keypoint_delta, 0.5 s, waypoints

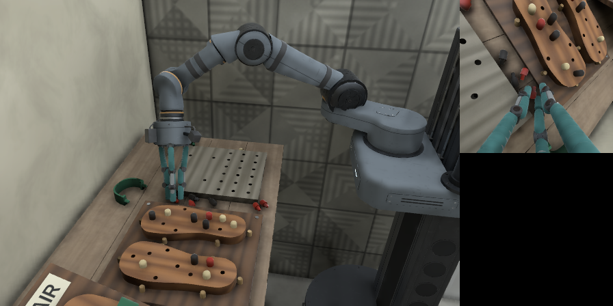R -152 636 789, 2 88 -48, 2 -48 -88, 23. Camera 648, 0 54 84, 100 0 0

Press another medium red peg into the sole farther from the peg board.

R500484500500497495500503505
